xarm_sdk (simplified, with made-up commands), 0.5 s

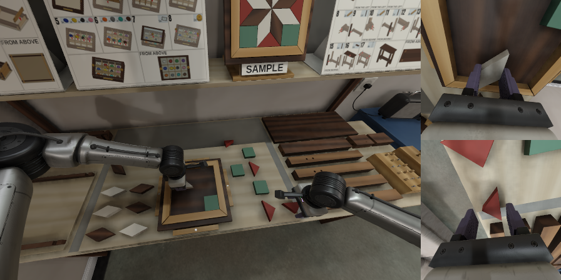R 403 -306 56, 0 0 -100, 99 16 0, 56. L 451 146 63, 0 0 -100, -98 -20 0, 37. Base. Head 5 51. Camera 236 7 618, 63 6 -78, 9 -100 0
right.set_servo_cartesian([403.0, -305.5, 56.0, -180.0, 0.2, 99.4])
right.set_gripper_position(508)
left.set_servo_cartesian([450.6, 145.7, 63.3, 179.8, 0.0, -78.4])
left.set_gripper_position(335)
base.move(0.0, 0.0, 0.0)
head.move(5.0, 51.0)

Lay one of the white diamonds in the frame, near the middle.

right.set_servo_cartesian([402.9, -305.5, 43.6, -180.0, 0.2, 99.4])
left.set_servo_cartesian([451.0, 145.8, 52.0, 179.9, 0.0, -78.3])
left.set_gripper_position(255)
base.move(-0.1, -0.1, 0.0)
